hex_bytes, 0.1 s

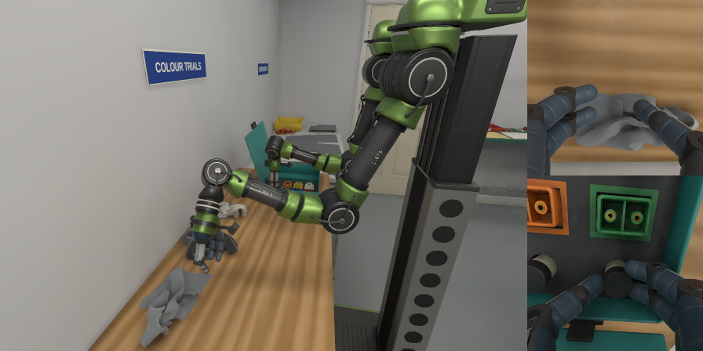R 49 569 1239, 0 100 0, -3 0 -100, 19, tips 0 -18 145, 12 17 147, -12 19 146. L -145 494 588, 1 100 0, -30 0 -95, 33, tips 0 26 145, 12 -25 146, -12 -24 146. Base. Camera 1494, 0 38 92, 100 0 0

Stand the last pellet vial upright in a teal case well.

800800800800800800F778007D081680082F81680081E812800800800800800800BBF800800800800800800800800800800800800
